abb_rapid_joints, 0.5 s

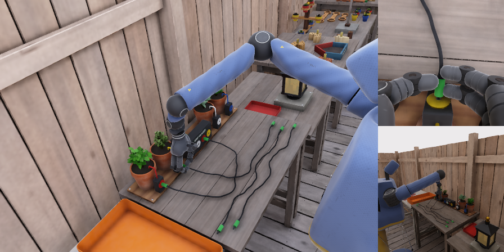R joints 110 -1 -114 84 -69 25 73, 756 192 900, -5 -1 -100, -21 98 0, 3, tips 0 -15 158, 15 8 161, -15 13 161. Torso joints 609. Base. Camera -112 859 1913, 63 -52 -58, -70 -71 -12
MoveAbsJ [109.7,-1.4,-113.8,83.9,-68.7,24.5,72.9], vmax, fine, tool0;
g_MoveTo 3.3;
Set_thumb [0.0,-15.2,158.2];
Set_index [15.2,8.1,161.0];
Set_middle [-15.2,13.1,161.5];
Set_torso [608.5];
Set_base [0.0,0.0,0.0];

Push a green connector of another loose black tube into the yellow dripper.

MoveAbsJ [110.2,-3.0,-115.9,80.3,-67.7,26.6,67.7], vmax, fine, tool0;
g_MoveTo 0.0;
Set_thumb [0.0,10.7,139.2];
Set_index [15.2,-15.5,144.2];
Set_middle [-15.2,-11.7,145.4];
Set_base [-0.3,-0.1,0.0];
